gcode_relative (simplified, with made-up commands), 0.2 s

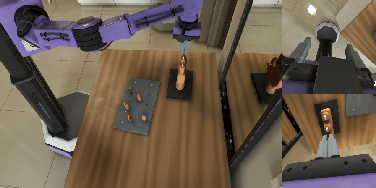R 577 -491 1059, 0 0 -100, -83 56 0, 4. L 423 26 1209, 0 0 -100, 0 -100 0, 94. Base. Camera 179 -1066 1716, 19 56 -81, 91 -40 -6

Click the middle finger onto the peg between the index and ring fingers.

T1 G91 G1 X0.1 Y-0.1 Z-0.5 A0.0 B0.0 C0.0 S0.0
